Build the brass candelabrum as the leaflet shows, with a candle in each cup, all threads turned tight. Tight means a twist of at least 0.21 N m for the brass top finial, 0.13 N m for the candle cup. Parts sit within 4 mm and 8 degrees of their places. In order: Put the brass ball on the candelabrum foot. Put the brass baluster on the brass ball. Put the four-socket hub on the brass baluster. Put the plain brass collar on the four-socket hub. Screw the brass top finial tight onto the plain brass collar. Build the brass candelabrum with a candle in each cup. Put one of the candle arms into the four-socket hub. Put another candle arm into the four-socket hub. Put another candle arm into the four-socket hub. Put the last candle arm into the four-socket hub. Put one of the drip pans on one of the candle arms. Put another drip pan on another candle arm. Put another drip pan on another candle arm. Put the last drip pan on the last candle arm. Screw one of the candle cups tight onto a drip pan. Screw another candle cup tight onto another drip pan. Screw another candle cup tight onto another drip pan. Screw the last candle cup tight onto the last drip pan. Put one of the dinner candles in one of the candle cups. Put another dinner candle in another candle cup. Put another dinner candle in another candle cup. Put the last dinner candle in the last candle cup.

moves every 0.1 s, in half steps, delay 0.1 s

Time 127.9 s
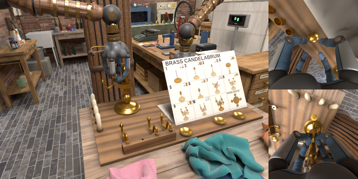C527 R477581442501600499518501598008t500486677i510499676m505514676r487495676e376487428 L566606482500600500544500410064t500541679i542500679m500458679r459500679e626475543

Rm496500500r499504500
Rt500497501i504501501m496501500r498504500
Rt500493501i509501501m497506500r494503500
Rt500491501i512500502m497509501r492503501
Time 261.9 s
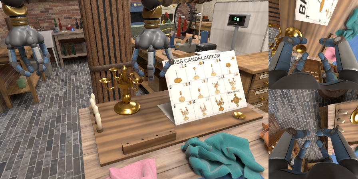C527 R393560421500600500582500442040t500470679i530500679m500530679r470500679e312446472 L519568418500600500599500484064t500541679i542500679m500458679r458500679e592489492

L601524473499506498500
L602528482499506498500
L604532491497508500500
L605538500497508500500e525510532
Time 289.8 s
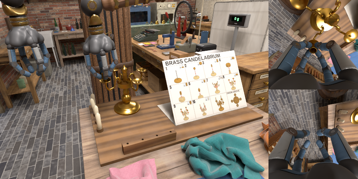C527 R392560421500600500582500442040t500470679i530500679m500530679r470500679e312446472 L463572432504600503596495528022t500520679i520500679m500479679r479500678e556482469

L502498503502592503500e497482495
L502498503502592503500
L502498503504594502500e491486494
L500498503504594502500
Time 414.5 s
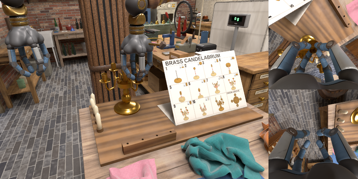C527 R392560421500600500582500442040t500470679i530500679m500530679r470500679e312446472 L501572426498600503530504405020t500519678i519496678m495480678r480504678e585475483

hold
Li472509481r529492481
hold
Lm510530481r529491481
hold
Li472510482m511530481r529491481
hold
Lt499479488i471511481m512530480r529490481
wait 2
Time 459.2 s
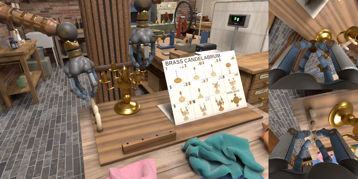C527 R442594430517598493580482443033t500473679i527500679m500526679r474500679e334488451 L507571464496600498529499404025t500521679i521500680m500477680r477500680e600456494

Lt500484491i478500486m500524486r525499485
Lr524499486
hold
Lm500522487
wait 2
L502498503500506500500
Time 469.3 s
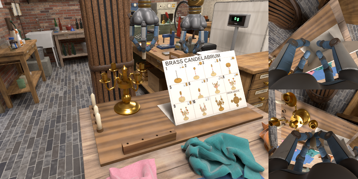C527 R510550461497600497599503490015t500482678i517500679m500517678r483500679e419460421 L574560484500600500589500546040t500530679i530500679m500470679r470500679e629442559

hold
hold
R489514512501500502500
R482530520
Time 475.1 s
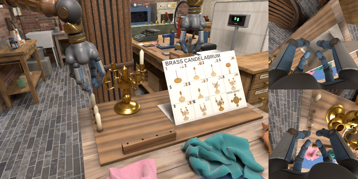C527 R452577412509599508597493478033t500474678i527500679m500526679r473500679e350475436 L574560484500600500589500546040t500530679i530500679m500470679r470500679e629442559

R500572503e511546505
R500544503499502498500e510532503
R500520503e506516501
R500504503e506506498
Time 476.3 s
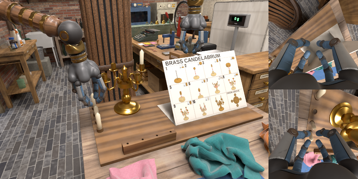C527 R452592411511599508597491476033t500474678i527500679m500526679r473500679e351486438 L574560484500600500589500546040t500530679i530500679m500470679r470500679e629442559

hold
hold
hold
R494530516i497500499m500499500r502500499
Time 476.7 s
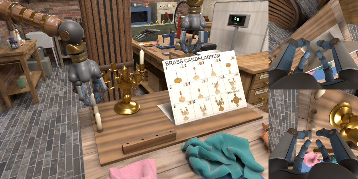C527 R452592412511599508597491476033t500474678i527500679m500526679r473500679e351486438 L574560484500600500589500546040t500530679i530500679m500470679r470500679e629442559

R492560527t500504499i493500497m500494498r507500497
R495568528t500501500i498500499m500499500r502500499e507540510
R498560521t500504498i494500497m500495497r506500497e512534506
R500550514t500500501i502500502m500501501r498500502e512530504
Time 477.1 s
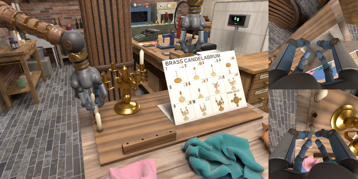C527 R451602416511599508597491476027t500476678i522500677m500523678r477500677e352492440 L574560484500600500589500546040t500530679i530500679m500470679r470500679e629442559

R501538509t500502499i498500499m500497499r502500499e511524502
R501520504t500504498i494500497m500493497r506500497e510514500
Rt500499501i502500501m500502501r498500501
R498498501
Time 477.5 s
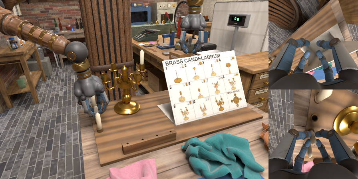C527 R452610417511599508597491476023t500478677i521500677m500521677r479500677e353497441 L574560484500600500589500546040t500530679i530500679m500470679r470500679e629442559

Rm500505503
Rt500501500i500500501m500500501r500500501
Rt500505500i496500500m500496500r504500500
Ri495500500m500496500
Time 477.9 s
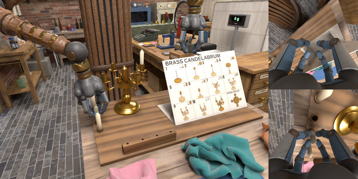C527 R452610417511599508597491476028t500476679i524500679m500524679r476500679e353497441 L574560484500600500589500546040t500530679i530500679m500470679r470500679e629442559

Rt500505500i495500500m500496500r505500500
Rt500505500i495500500m500496500r504500500
Rt500505500i495500500m500496500r504500500
Rt500501499i498500499m500499499r501500499
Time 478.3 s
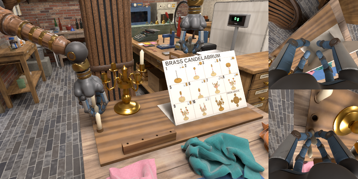C527 R452610417511599508597491476018t500482679i519500679m500520679r481500679e353497441 L574560484500600500589500546040t500530679i530500679m500470679r470500679e629442559

Rt500504497i493500496m500493496r506500496
Rt500508495i488500492m500488493r512500493
Rt500510494i485500491m500485492r515500492
Ri486500492
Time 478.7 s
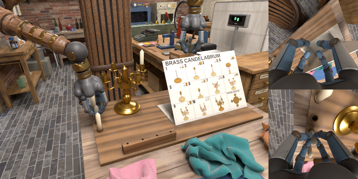C527 R452610417511599508597491476015t500483678i517500678m500518678r482500678e354497441 L574560484500600500589500546040t500530679i530500679m500470679r470500679e629442559

hold
hold
R497472500
R494444495
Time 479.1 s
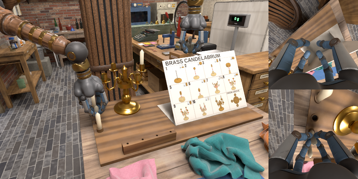C527 R452610417511599508597491476015t500483678i517500678m500518678r482500678e354497441 L574560484500600500589500546040t500530679i530500679m500470679r470500679e629442559

R487422485e481454494
R480410478e480444492
R483400475e483440493
R493398480e493444490
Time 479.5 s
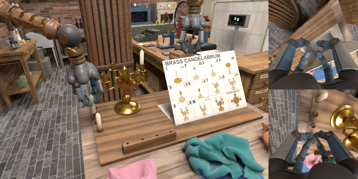C527 R449592413511599508597491476015t500483678i517500678m500518678r482500678e349487440 L574560484500600500589500546040t500530679i530500679m500470679r470500679e629442559

R514398485e506444484
R530400491e523448477
R547404497503500500500e537454472
R556408500e547458470
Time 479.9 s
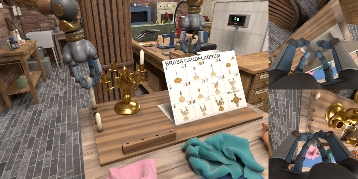C527 R453570410511599508597491476015t500483678i517500678m500518678r482500678e348474437 L574560484500600500589500546040t500530679i530500679m500470679r470500679e629442559

R565416506503500500500e557464467
R573426510e566466466
R583442518501500502500e574474466
R592452526501500502500e582486467
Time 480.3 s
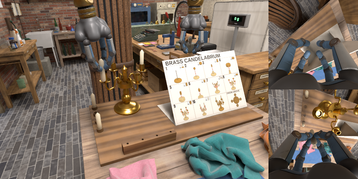C527 R468552411510599509597492476015t500483678i517500678m500518678r482500678e359465431 L574560484500600500589500546040t500530679i530500679m500470679r470500679e629442559

R596468533e589492470
R596480533e595494472
R596492533503500500500e596502477
R591498532
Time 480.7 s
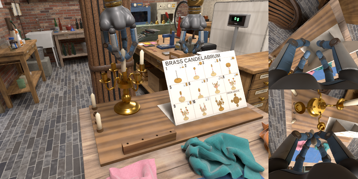C527 R490547418509599510597494476015t500483678i517500678m500518678r482500678e378462424 L574560484500600500589500546040t500530679i530500679m500470679r470500679e629442559

R567502526
R540504519
R516500509
hold
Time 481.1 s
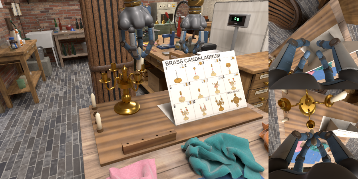C527 R504547422508599511597495476015t500483678i517500678m500518678r482500678e393463421 L574560484500600500589500546040t500530679i530500679m500470679r470500679e629442559

hold
R496500501
hold
hold
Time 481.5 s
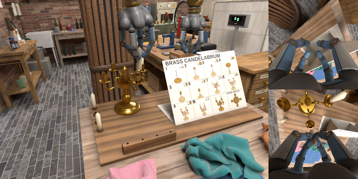C527 R503547422509599511597494476015t500483678i517500678m500518678r482500678e394464421 L574560484500600500589500546040t500530679i530500679m500470679r470500679e629442559

hold
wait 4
R496498501
hold
hold
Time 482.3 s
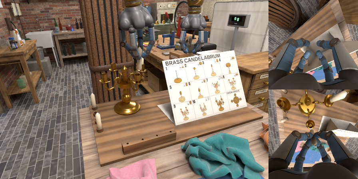C527 R503547422509599511597494476015t500483678i517500678m500518678r482500678e393464421 L574560484500600500589500546040t500530679i530500679m500470679r470500679e629442559

Ri487499493
hold
R495500503
R489514512498500501500
R483528521e498510501
R487528519e498512501
R492522510e503512500
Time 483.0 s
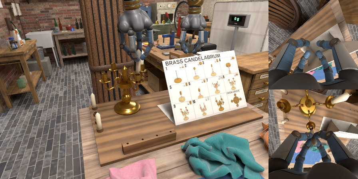C527 R502551424508599511597495476015t500483678i517500678m500518678r482500678e392465421 L574560484500600500589500546040t500530679i530500679m500470679r470500679e629442559

R495516503
R497508502
R497506502
R497506502
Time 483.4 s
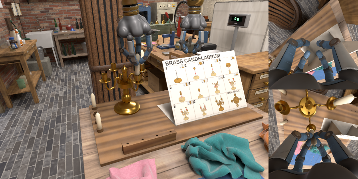C527 R501555425508599511597494476015t500483678i517500678m500518678r482500678e392466422 L574560484500600500589500546040t500530679i530500679m500470679r470500679e629442559

hold
hold
hold
R497510502
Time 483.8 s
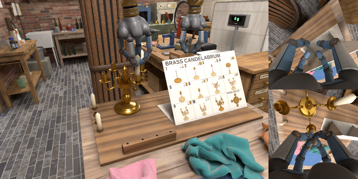C527 R501556425508599511597494476015t500483678i517500678m500518678r482500678e392467422 L574560484500600500589500546040t500530679i530500679m500470679r470500679e629442559

R497520502
R497522502
R497518502
hold
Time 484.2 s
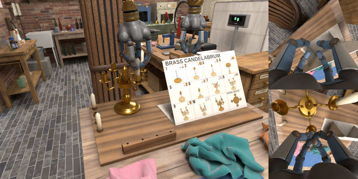C527 R501560425508599511597495476015t500483678i517500678m500518678r482500678e392469422 L574560484500600500589500546040t500530679i530500679m500470679r470500679e629442559

R497500502
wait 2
Rt500504498i494500497m500493497r507500497
Rt500499500i499500500m500499500r501500500
Ri501500500m500501500r499500500
Rt500499500i501500500m500502500r498500500
Rt500498499i502500499m500502499r498500499
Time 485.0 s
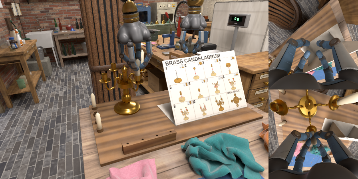C527 R501560426508599511597494476018t500482678i518500679m500519679r481500678e392470422 L574560484500600500589500546040t500530679i530500679m500470679r470500679e629442559

Rt500497500i503500500m500503500r497500500
Rt500492500i508500500m500507500r493500500
Rm500506501
Rr495500501
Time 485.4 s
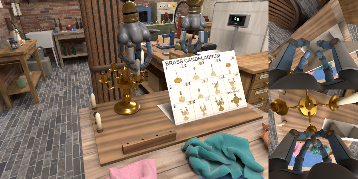C527 R501560426508599511597495476027t500476678i523500678m500523678r477500678e392470422 L574560484500600500589500546040t500530679i530500679m500470679r470500679e629442559

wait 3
Rt500500501
hold
R498480501
R497450500e508470497
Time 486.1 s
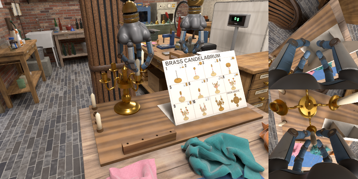C527 R501560426508599511597494476033t500473679i527500679m500526679r473500679e392470422 L574560484500600500589500546040t500530679i530500679m500470679r470500679e629442559

R494424499e498454497
R490410502e492452499
R468428513498494501500
R432470525495486503500
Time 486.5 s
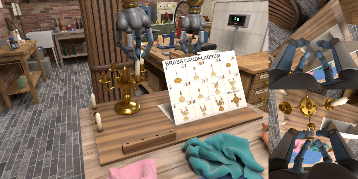C527 R500546425508599510597494476033t500473679i527500679m500526679r473500679e391461422 L574560484500600500589500546040t500530679i530500679m500470679r470500679e629442559

R410506536495482503500
R403518539494482502500e424496517
R403522539493482505500e425492518
R404522538493482505500e432492521
